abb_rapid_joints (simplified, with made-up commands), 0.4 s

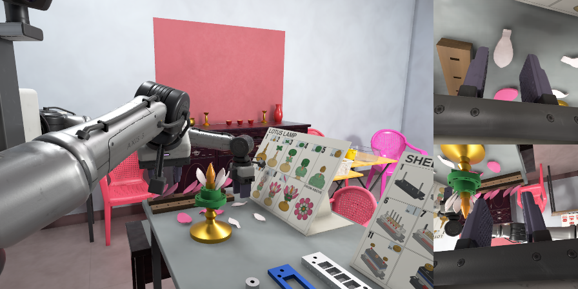R joints 88 36 -74 109 110 -73 -33, 461 -42 1019, -12 57 -81, -97 -25 -3, 38. L joints 82 41 -88 62 86 -84 -133, 654 367 830, 0 -1 -100, 44 -90 1, 41. Torso joints 224. Base. Camera 580 -598 1178, -2 98 -17, 100 2 0
T_ROB_R: MoveAbsJ [87.7,36.4,-74.1,109.2,110.3,-72.8,-32.8], v10, fine, tool0;
T_ROB_R: g_MoveTo 37.9;
T_ROB_L: MoveAbsJ [81.6,40.9,-87.8,61.8,86.4,-84.0,-133.1], v10, fine, tool0;
T_ROB_L: g_MoveTo 40.5;
Set_torso [223.8];
Set_base [0.0,0.0,0.0];

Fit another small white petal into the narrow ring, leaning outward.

T_ROB_R: g_MoveTo 38.5;
T_ROB_L: MoveAbsJ [81.4,40.5,-87.9,61.4,86.0,-84.0,-132.9], v10, fine, tool0;
Set_base [0.0,0.1,0.0];
